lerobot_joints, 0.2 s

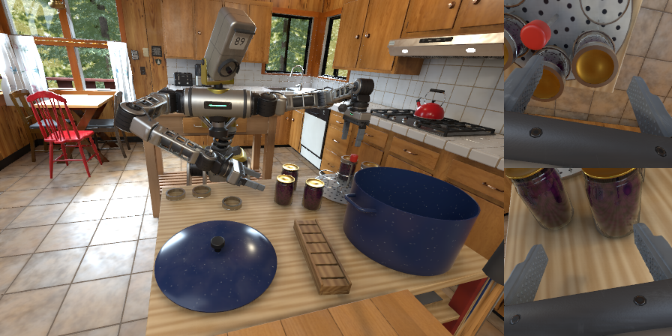R joints 90 15 -116 96 7 10 -104, 393 158 71, -4 91 -40, 100 4 -1, 88. L joints 73 105 -55 99 -82 107 -86, 270 547 199, 0 -1 -100, -99 -12 0, 86. Torso joints 398. Base. Camera 1197 34 482, -91 11 -41, 10 99 5
{"right_j1.pos": 89.9, "right_j2.pos": 15.3, "right_j3.pos": -116.2, "right_j4.pos": 95.8, "right_j5.pos": 6.8, "right_j6.pos": 10.4, "right_j7.pos": -103.7, "right_grip.pos": 80, "left_j1.pos": 72.9, "left_j2.pos": 104.6, "left_j3.pos": -55.3, "left_j4.pos": 99.0, "left_j5.pos": -82.1, "left_j6.pos": 107.0, "left_j7.pos": -86.0, "left_grip.pos": 78, "t1.pos": 398.3, "forward.pos": 0.0, "left.pos": 0.0, "turn_left.pos": 0.0}

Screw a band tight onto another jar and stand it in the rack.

{"right_j1.pos": 83.8, "right_j2.pos": 13.1, "right_j3.pos": -110.8, "right_j4.pos": 107.9, "right_j5.pos": 6.2, "right_j6.pos": -18.6, "right_j7.pos": -102.7, "right_grip.pos": 80, "left_j1.pos": 72.1, "left_j2.pos": 96.9, "left_j3.pos": -50.3, "left_j4.pos": 101.7, "left_j5.pos": -83.0, "left_j6.pos": 111.2, "left_j7.pos": -68.1, "left_grip.pos": 78, "t1.pos": 398.2, "forward.pos": 0.0, "left.pos": 0.0, "turn_left.pos": 0.0}
